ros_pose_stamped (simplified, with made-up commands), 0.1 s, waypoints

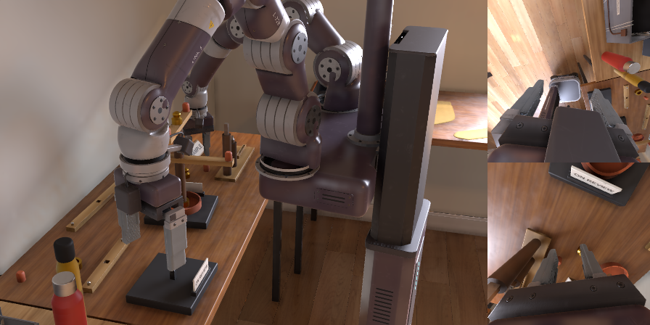R 514 -272 104, -1 0 -100, 72 70 -1, 44. L 140 572 371, 0 0 -100, 95 -32 0, 94. Base. Camera -275 1185 856, 36 -83 -43, -92 -40 -1
right_pose: {position: {x: 0.5139, y: -0.2722, z: 0.1037}, orientation: {x: -0.390, y: -0.921, z: 0.002, w: 0.002}}
right_gripper: {position: 0.0439}
left_pose: {position: {x: 0.1403, y: 0.5725, z: 0.3710}, orientation: {x: 0.814, y: 0.581, z: 0.000, w: 0.001}}
left_gripper: {position: 0.0940}
base: {forward: 0.0000, left: 0.0000, turn_left: 0.000}

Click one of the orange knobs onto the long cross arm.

right_pose: {position: {x: 0.5298, y: -0.3546, z: 0.0517}, orientation: {x: -0.606, y: -0.795, z: -0.001, w: -0.004}}
left_pose: {position: {x: 0.1391, y: 0.5726, z: 0.3711}, orientation: {x: 0.814, y: 0.581, z: 0.000, w: 0.001}}
